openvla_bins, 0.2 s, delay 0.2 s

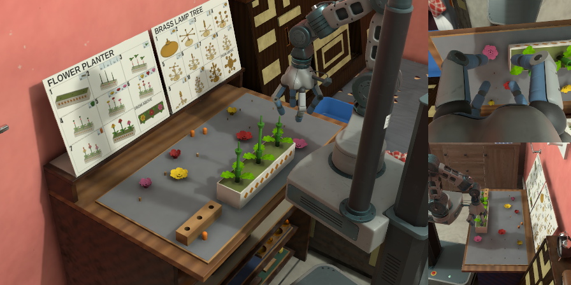R 262 -104 1778, -1 83 56, -100 4 -7, 69, tips 0 -44 157, 44 0 158, 0 44 157, -44 0 157. Camera 1089, 1 -82 -57

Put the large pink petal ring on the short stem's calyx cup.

132 151 149 128 133 131 110 128 128 128 128 128 128 128 128 128 128 128 128
